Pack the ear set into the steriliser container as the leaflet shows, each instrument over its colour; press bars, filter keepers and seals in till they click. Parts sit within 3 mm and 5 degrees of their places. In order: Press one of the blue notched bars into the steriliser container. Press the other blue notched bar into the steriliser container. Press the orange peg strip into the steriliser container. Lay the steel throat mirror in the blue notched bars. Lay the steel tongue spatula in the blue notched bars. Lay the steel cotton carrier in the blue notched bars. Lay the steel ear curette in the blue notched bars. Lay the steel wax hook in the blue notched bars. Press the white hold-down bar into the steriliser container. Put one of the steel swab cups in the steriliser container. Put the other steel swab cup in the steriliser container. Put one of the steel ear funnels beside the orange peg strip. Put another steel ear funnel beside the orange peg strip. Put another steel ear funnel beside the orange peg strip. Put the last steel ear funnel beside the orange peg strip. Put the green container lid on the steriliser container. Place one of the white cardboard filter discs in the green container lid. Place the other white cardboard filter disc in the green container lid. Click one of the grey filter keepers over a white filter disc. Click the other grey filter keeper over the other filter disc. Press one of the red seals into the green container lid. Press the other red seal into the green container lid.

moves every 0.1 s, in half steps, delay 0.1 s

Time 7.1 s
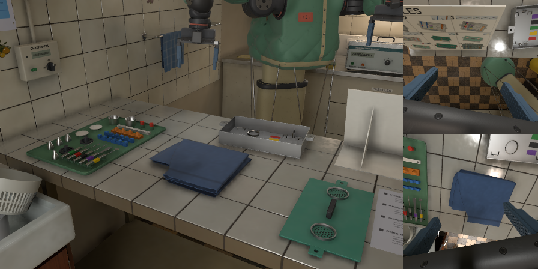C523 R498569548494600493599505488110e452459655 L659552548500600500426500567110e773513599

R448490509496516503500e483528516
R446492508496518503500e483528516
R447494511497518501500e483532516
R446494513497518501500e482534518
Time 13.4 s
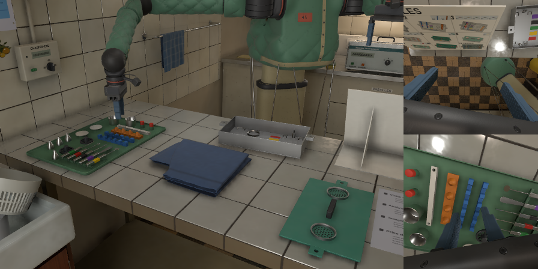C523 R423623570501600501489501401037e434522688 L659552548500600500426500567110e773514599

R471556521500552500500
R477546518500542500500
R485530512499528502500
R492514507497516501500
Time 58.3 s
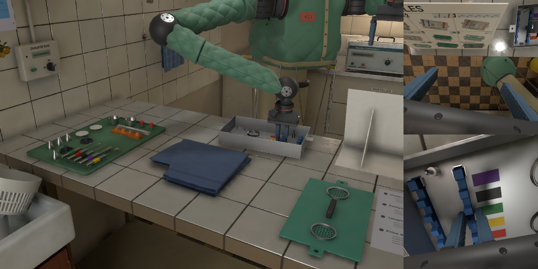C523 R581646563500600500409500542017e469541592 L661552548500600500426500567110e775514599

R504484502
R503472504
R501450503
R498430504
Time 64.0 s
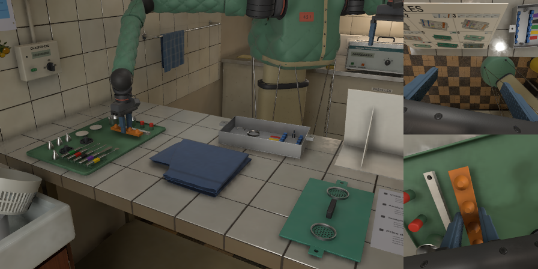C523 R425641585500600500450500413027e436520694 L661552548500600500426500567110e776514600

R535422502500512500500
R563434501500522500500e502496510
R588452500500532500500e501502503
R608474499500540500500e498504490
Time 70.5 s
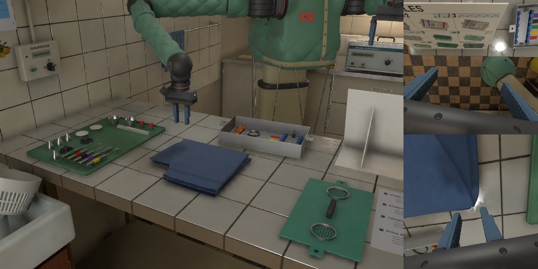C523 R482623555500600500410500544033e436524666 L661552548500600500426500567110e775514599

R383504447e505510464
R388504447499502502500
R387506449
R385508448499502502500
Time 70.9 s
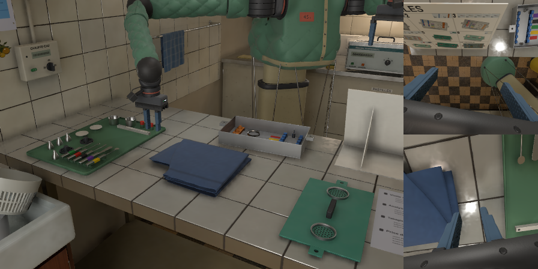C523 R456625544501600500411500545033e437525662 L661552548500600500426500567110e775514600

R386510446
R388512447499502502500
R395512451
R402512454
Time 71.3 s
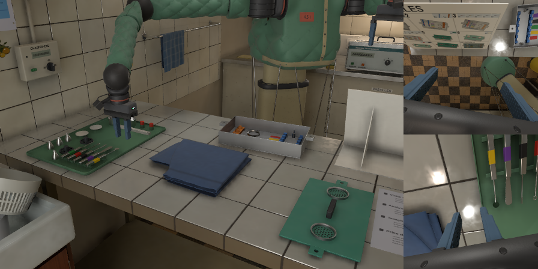C523 R431628532501600500411501546033e439525651 L661552548500600500426500567110e776514600

R423514465
R445522476499502502500
R464526486
R487524495
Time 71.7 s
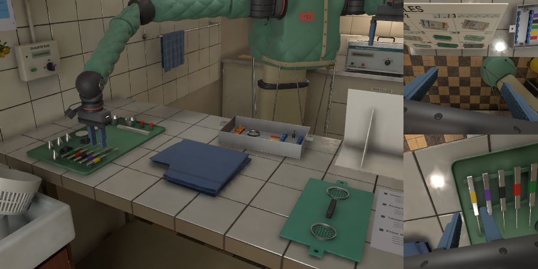C523 R413632523501600500412501547033e442527638 L661552548500600500426500567110e776514600

R499514502
R504502502
hold
hold
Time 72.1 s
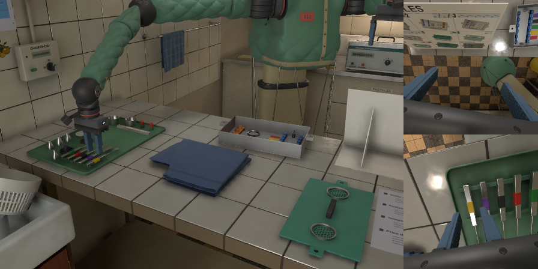C523 R411636522500600500412500547033e443528635 L661552548500600500426500567110e776514600

hold
hold
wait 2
R502494505
hold
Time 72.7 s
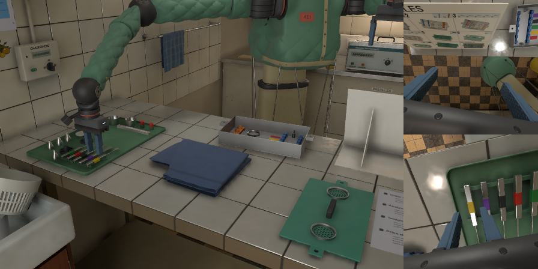C523 R411636522500600500412500547033e443528635 L661552548500600500426500567110e776514600

R503494504
hold
R504496502500500500486
hold
hold
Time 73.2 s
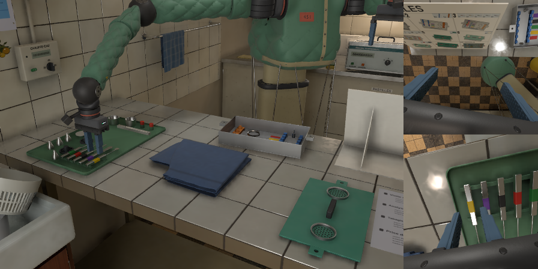C523 R411636522500600500412500547025e443528635 L661552548500600500426500567110e776514600

hold
R501496503
R501502503499502502500
R501510503499504502500
R501518503500504500500e514506460
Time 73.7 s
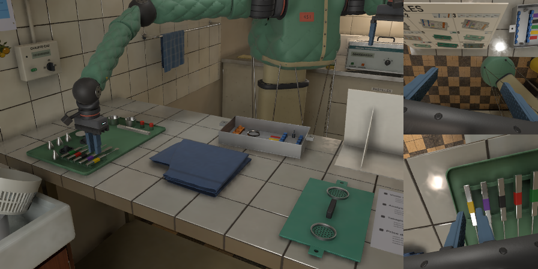C523 R411637522500600500412500548019e443528635 L661552548500600500426500567110e776514600

R501522503
R502520501
R501522503
R501516503
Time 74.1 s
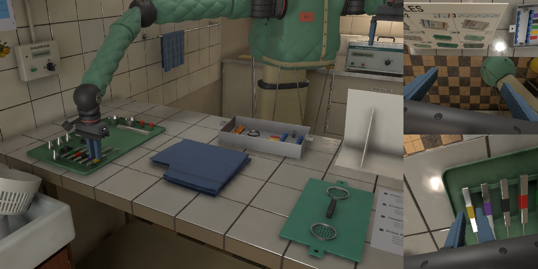C523 R411642522500600500413500549019e444529632 L661552548500600500426500567110e776514600

R503510504
R503502504
hold
hold
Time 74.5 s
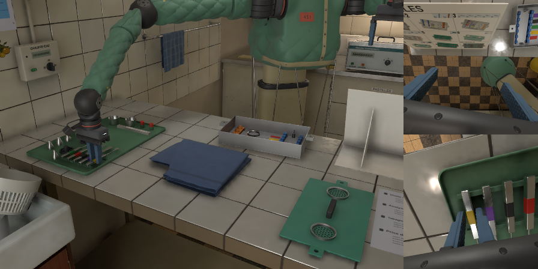C523 R411646522500600500413500549019e445530630 L661552548500600500426500567110e776514600

R503494504500500500481
hold
hold
hold
hold
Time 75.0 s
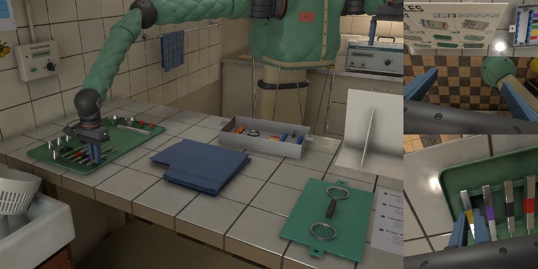C523 R411646522500600500413500549011e445530630 L661552548500600500426500567110e776514600

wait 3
R501484503
R501470503
R504444505
R510426507
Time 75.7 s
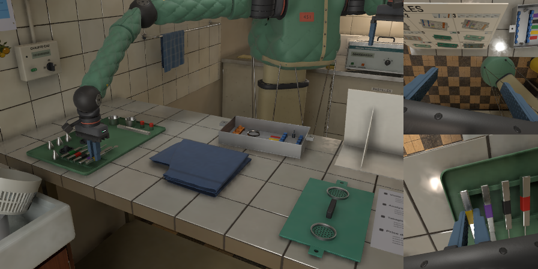C523 R411642522500600500413500549011e444529631 L661552548500600500426500567110e776514600

R526416511500494500500
R546420515500488500500
R579442520500480500500
R608464526501472498500
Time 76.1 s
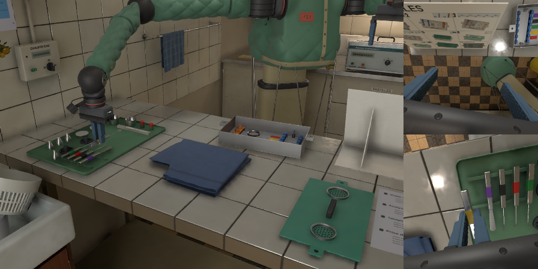C523 R418626524500600499410500544011e441526641 L661552548500600500426500567110e776514600

R626482531501468498500
R629492532501466498500
R631498533501466498500
R633498534501466498500
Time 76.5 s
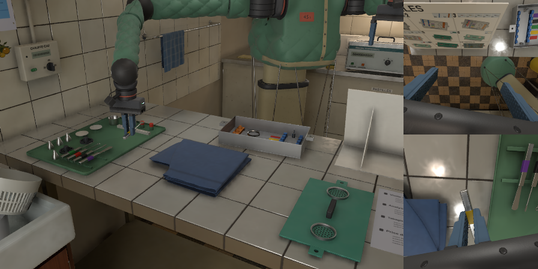C523 R445623530499600499402500521011e439525650 L661552548500600500426500567110e776514600

R633498534501466498500
R635498535501464498500
R633500534501464498500
R633500534500466500500
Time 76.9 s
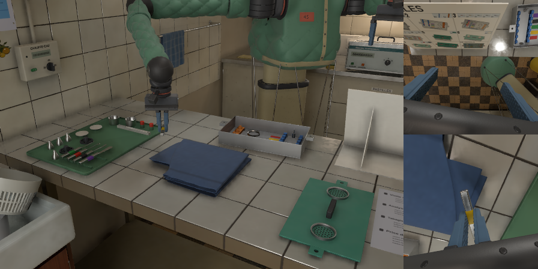C523 R473623537500600499400500495011e438524653 L661552548500600500426500567110e776514600

R634500532500466500500
R632500532501466498500
R631502533501466498500
R631502533501466498500
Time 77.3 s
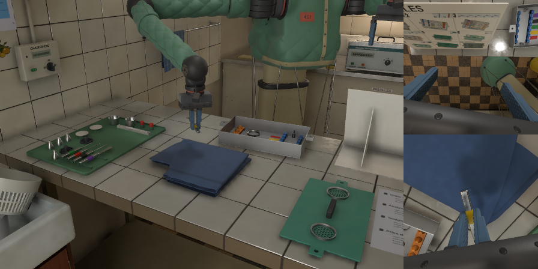C523 R501623544500600500405500469011e439525648 L661552548500600500426500567110e776514600

R633504534500466500500e522506426 Le489504495
R631504533500466500500e527502417 Le491504495
R634502532500464500500
R639504535501464498500
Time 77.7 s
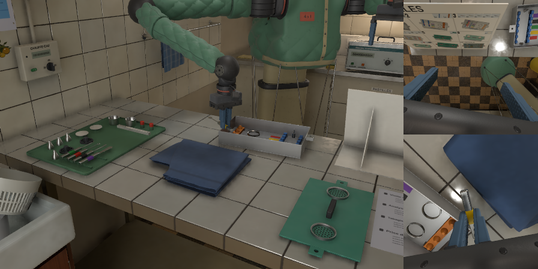C523 R528625550500600499415499447011e443526636 L661552548500600500426500567110e775514599

R641506536500464500500
R630510535500466500500
R630508535501466498500e561510390
R629508534501466498500e575510383
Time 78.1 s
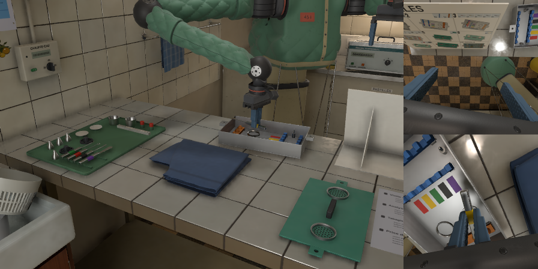C523 R558627557500600499433499426011e451528616 L661552548500600500426500567110e775514599

R621508531500468500500e577512389
R611508530500472500500e572516402
R587506524500478500500e564516423
R569504519500482500500e554512438
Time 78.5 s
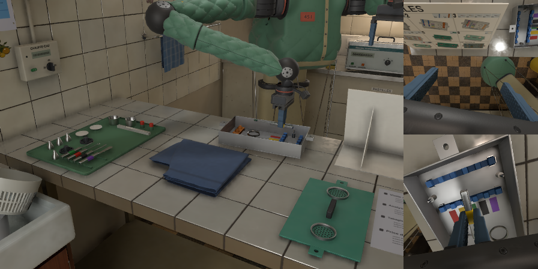C523 R583630563500600500451500413011e466530594 L661552548500600500426500567110e775514599

R547500513501488498500
R529500510501492498500
R512498506
hold
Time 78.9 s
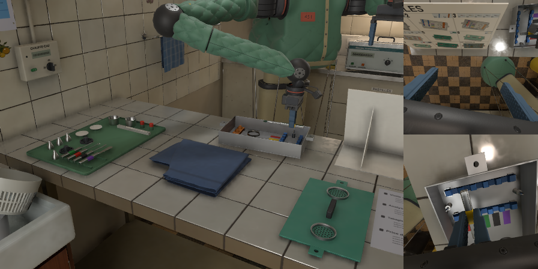C523 R591630566500600500458500409011e474532585 L661552548500600500426500567110e775513599

hold
hold
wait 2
R501498503
hold
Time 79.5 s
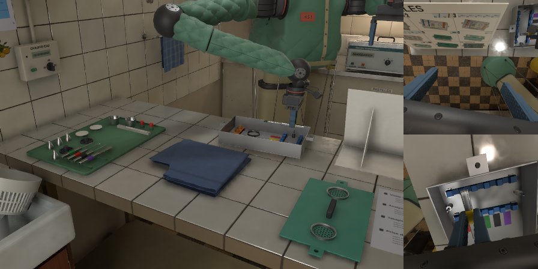C523 R592630566500600500458500409011e475532585 L661552548500600500426500567110e775514599

hold
hold
R502510501
R502524501
R501538503
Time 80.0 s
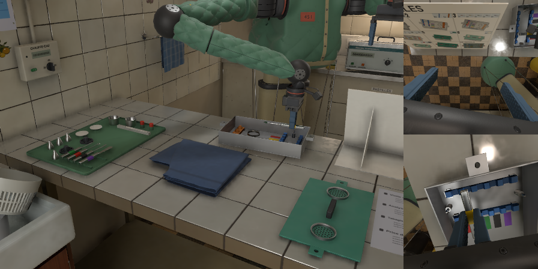C523 R591632565500600500458500409011e475533585 L661552548500600500426500567110e775513599

R501546503
R501542503497500501500e516518486
R501534503
R502522501
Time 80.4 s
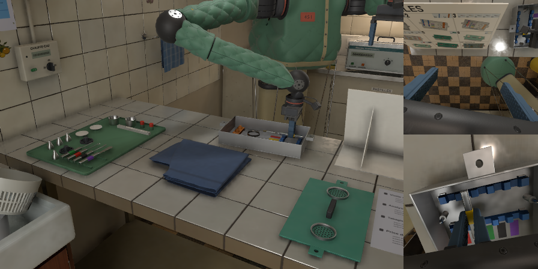C523 R591642565500600500458500409011e477537583 L661552548500600500426500567110e775514599

R503514504
hold
R501500503
hold
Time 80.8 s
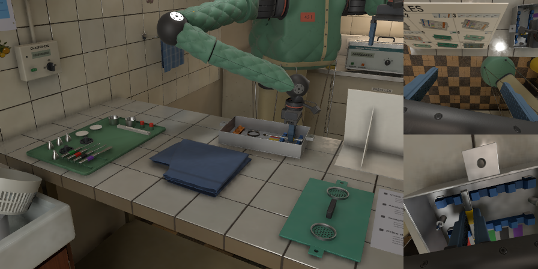C523 R591645565500600500458500409011e478539583 L661552548500600500426500567110e775514599

hold
R501498503500500500510
R501498503500500500505
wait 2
R501490503
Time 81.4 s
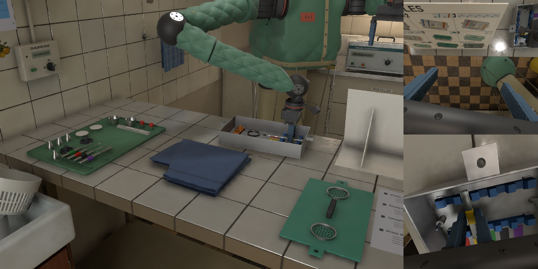C523 R591645565500600500458500409016e478539583 L661552548500600500426500567110e775514599

R501480503
R502460501
R503438504
R495424502500502500500e487466509
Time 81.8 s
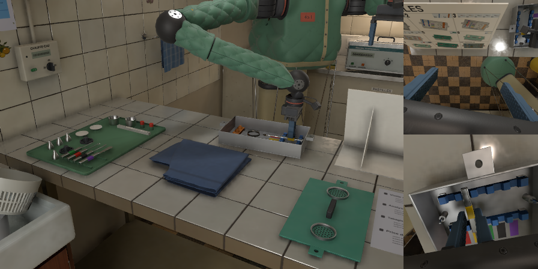C523 R591639565500600500458500409016e476537583 L661552548500600500426500567110e775514599

R479418498500506500500e478462520
R451430491500514500516e455466544
R415460486500522500500e439480570
R387482478500528500500e433488587
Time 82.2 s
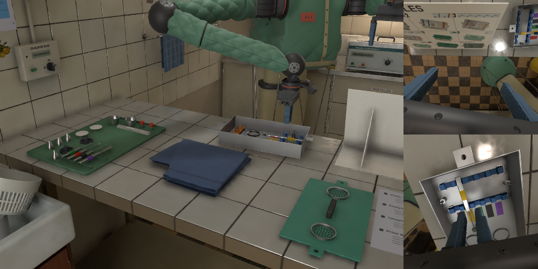C523 R584624564500600499452500412016e469529590 L661552548500600500426500567110e775514599

R375492477500532500500e433492596
R375496477502532501500e442496592
R373498476502532501500e450496589
R371498475499534502500e455496589
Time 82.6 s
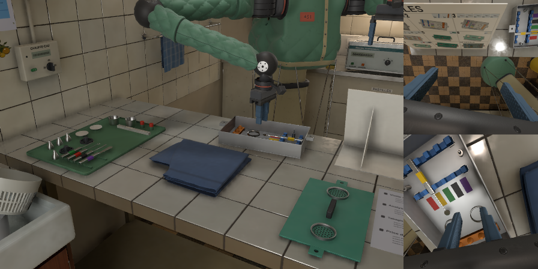C523 R556623558500600500433500426032e453527613 L660552548500600500426500567110e775513599

R374496474499534502500
R371496475499534502500
R375498477499532502500
R370496474499532502500
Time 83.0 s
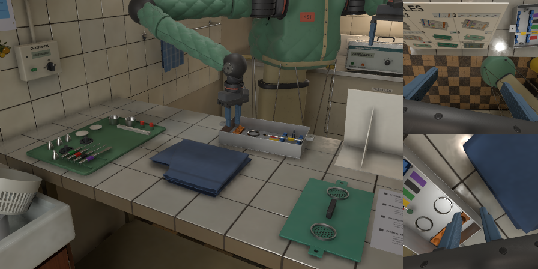C523 R529623552500600500416500445032e444526633 L661552548500600500426500567110e775514600

R371498475500532500500
R371498475500534500500
R373498476499534502500
R376500475499532502500
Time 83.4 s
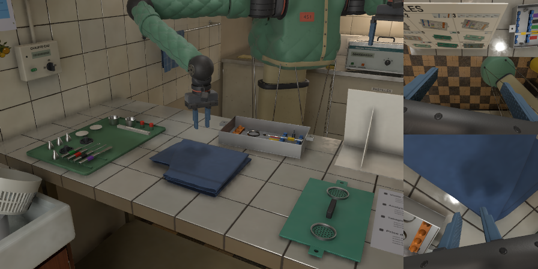C523 R500624546501600500405501468032e439525648 L661552548500600500426500567110e775514599

R375500477499532502500
R371502475499534502500e501504507
R373504476499534502500e503506499
R370504474499532502500e505506489
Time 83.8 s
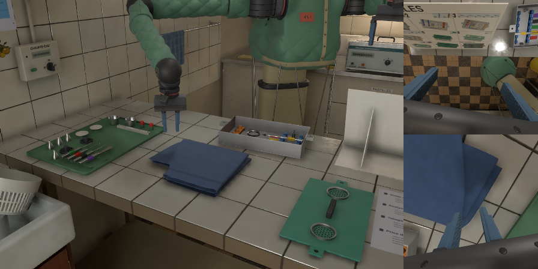C523 R473625540500600500400500492032e438525654 L661552548500600500426500567110e776514600

R370504474499532502500
R375506477500532500500
R375508477499534502500
R378508476499532502500
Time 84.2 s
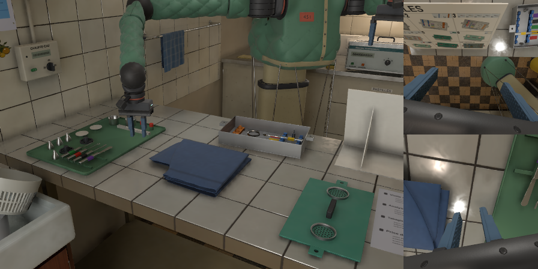C523 R444627534501600500401501517032e438526654 L661552548500600500426500567110e776514600

R378508476499532502500
R382506476499530502500
R387506478499528502500
R411510481499524502500
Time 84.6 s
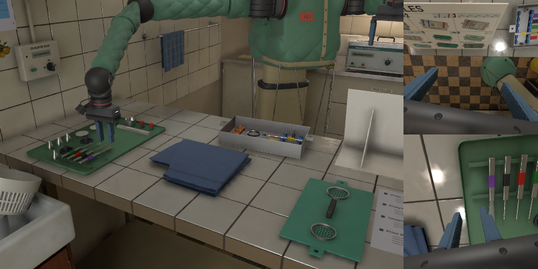C523 R417630529501600500408501539032e439526646 L661552548500600500426500567110e776514600

R434520489499518502500
R462524494499510502500
R485522499
R497512501
